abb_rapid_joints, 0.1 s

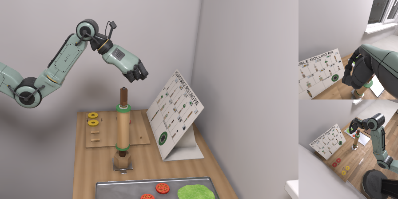R joints 27 49 95 -8 -98 52, 749 -335 1170, 51 16 -85, 29 -96 0, 10, tips 23 35 128, 24 76 131, 8 54 76, -13 51 67. Torso joints 619. Camera 192 -1276 1643, 49 74 -46, 85 -52 6
MoveAbsJ [27.3,49.4,95.2,-7.7,-97.5,52.4], vmax, fine, tool0;
g_MoveTo 10.5;
Set_thumb [22.9,35.1,128.4];
Set_index [23.5,75.7,130.5];
Set_middle [8.3,53.7,76.3];
Set_ring [-13.4,50.7,67.5];
Set_torso [619.0];

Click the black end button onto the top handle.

MoveAbsJ [31.9,49.3,99.2,-2.5,-101.0,48.1], vmax, fine, tool0;
g_MoveTo 0.0;
Set_thumb [22.9,40.9,126.0];
Set_index [24.7,67.8,127.2];
Set_middle [8.3,53.8,76.3];
Set_ring [-13.3,50.8,67.4];
